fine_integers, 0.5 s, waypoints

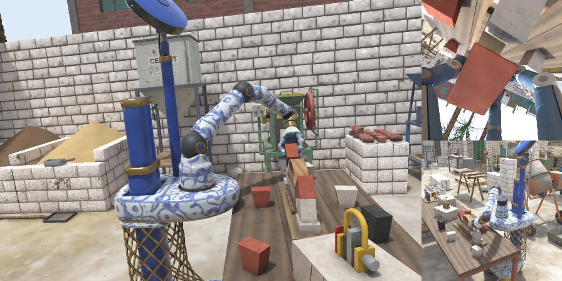R 482 187 180, -2 -79 -62, 100 -1 -2, 41, tips 0 -45 147, 14 15 142, -13 15 143. Base. Camera 315 -1155 524, -15 97 -19, 99 14 -8
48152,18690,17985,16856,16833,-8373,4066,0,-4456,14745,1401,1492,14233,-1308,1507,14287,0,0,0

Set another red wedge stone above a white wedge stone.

48297,18214,17187,16863,16827,-8326,2605,0,-1023,13666,657,-251,13507,-530,-250,13565,9,17,1
